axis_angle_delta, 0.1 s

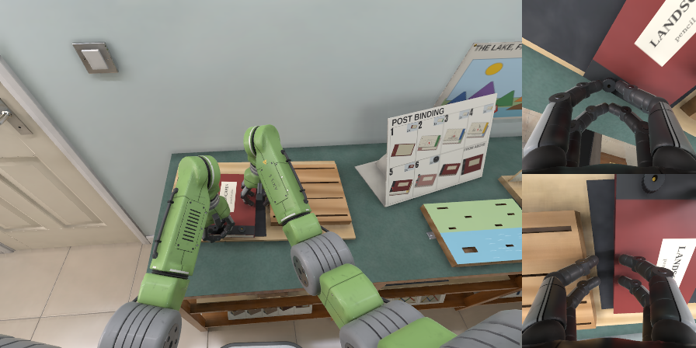R 563 -5 50, 0 4 -100, 2 100 4, 28, tips 18 -22 147, 18 22 146, -18 22 146, -18 -22 146. L 445 117 56, -6 -3 -100, 50 -86 0, 16, tips 19 15 146, 18 -16 146, -18 -6 143, -18 6 144. Base. Camera 108 -2 732, 63 -2 -77, -2 -100 0

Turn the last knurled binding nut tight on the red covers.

right position: 0.0 0.0 -0.3; rotation: -0.80 0.59 0.05 0.4; gripper: 3.1; thumb: 0.0 0.1 0.0; index: 0.0 0.2 0.1; middle: 0.0 0.4 0.1; ring: 0.0 0.1 0.0
left position: -0.2 0.9 -0.1; rotation: 0.00 0.01 -1.00 28.0; gripper: 0.0; thumb: 0.0 -1.1 -0.4; index: 0.0 1.4 -0.5; middle: 0.0 0.6 -0.3; ring: 0.0 -0.6 -0.3
base: 0.0 0.0 0.0
